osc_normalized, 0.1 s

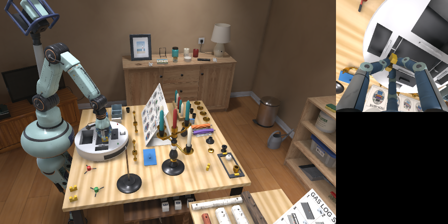R 347 -225 119, 1 0 -100, 3 100 0, 17, tips 0 -13 147, 15 10 147, -16 10 147. Base. Camera 499 -1490 1080, 16 83 -53, 98 -18 2

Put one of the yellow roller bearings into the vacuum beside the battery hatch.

[0.001, -0.004, -0.002, 0.000, 0.000, 0.000, 0.96, 0.000, 0.000, 0.000, 0.000, 0.000, 0.000, 0.000, 0.000, 0.000, 0.000, 0.000, 0.000]
